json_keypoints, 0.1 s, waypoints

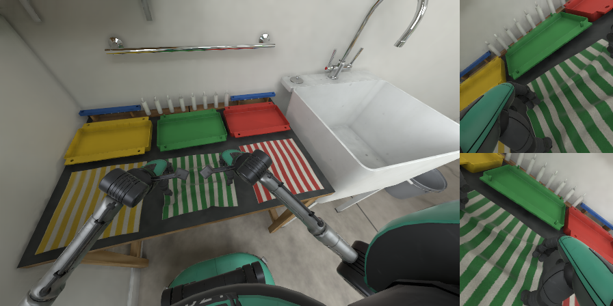R 429 -95 25, 2 10 -99, 100 -1 2, 60, tips 15 10 125, 24 84 126, 6 84 125, -10 40 66, -21 39 60. L 434 97 26, 1 -9 -100, -100 1 -1, 60, tips 15 -9 125, 24 -84 126, 6 -84 126, -10 -40 66, -21 -39 60. Base. Head -14 42. Camera 156 -20 500, 59 -18 -79, -24 -97 4
{"right": {"points": [426.8, -107.5, 144.1, 389.2, -95.2, 24.0, 468.9, -95.7, 25.5], "thumb": [15.0, 9.6, 124.6], "index": [23.8, 84.1, 125.6], "middle": [6.4, 84.4, 125.3], "ring": [-9.6, 40.0, 66.3], "little": [-21.3, 38.9, 60.0]}, "left": {"points": [432.7, 108.1, 145.8, 393.7, 97.4, 26.0, 473.6, 97.0, 26.6], "thumb": [15.1, -9.4, 124.6], "index": [23.5, -84.3, 125.6], "middle": [5.8, -84.4, 125.8], "ring": [-9.8, -40.4, 66.0], "little": [-21.4, -39.5, 59.7]}, "base": [0.0, 0.0, 0.000], "head": [-0.245, 0.733]}

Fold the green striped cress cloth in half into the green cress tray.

{"right": {"points": [426.5, -109.3, 133.9, 389.1, -95.2, 13.9, 469.0, -95.7, 15.6], "thumb": [15.3, 8.8, 124.7], "index": [23.7, 84.3, 125.6], "middle": [6.4, 84.3, 125.8], "ring": [-9.6, 40.1, 66.4], "little": [-21.2, 38.9, 60.1]}, "left": {"points": [430.5, 110.3, 135.6, 391.6, 97.9, 15.8, 471.9, 97.4, 16.7], "thumb": [15.5, -8.9, 124.7], "index": [23.5, -84.5, 125.6], "middle": [5.8, -84.6, 125.9], "little": [-21.2, -39.5, 59.8]}, "base": [-0.3, -0.3, 0.000], "head": [-0.244, 0.718]}
